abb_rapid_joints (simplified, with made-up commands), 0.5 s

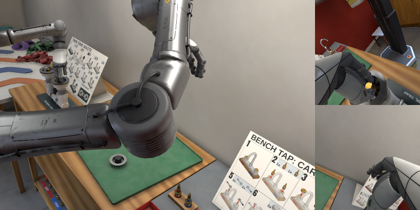R joints 89 55 -49 89 -110 94 -131, 667 -140 490, 0 0 -100, 100 0 0, 104, tips 9 -10 133, 25 112 135, 7 113 135, -11 113 131. L joints 11 78 -4 87 115 -103 -98, 436 590 189, 0 0 -100, 25 97 0, 11, tips 16 -36 134, 25 -62 135, 6 -64 135, -12 -47 60. Torso joints 849. Base. Camera 239 -785 843, 42 75 -51, 88 -46 5
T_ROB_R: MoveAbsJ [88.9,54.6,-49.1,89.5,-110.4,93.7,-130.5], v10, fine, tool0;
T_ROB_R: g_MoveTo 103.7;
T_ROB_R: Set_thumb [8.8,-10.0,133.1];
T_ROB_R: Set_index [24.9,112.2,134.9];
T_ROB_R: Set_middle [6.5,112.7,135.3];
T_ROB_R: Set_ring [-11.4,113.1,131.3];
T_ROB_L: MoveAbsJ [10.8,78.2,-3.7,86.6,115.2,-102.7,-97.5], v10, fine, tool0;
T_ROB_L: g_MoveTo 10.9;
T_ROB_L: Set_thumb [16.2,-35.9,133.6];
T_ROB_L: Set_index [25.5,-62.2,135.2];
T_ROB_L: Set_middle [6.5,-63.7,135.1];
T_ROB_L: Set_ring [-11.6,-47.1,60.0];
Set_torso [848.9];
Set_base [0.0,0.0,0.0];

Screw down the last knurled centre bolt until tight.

T_ROB_R: MoveAbsJ [88.9,54.6,-49.1,89.4,-110.4,93.6,-130.6], v10, fine, tool0;
T_ROB_L: MoveAbsJ [10.4,78.6,-3.1,86.8,115.8,-101.9,-95.7], v10, fine, tool0;
T_ROB_L: g_MoveTo 12.8;
T_ROB_L: Set_thumb [16.2,-34.9,133.6];
T_ROB_L: Set_index [25.5,-63.3,135.1];
T_ROB_L: Set_middle [6.5,-64.7,135.2];
T_ROB_L: Set_ring [-11.6,-47.2,60.0];
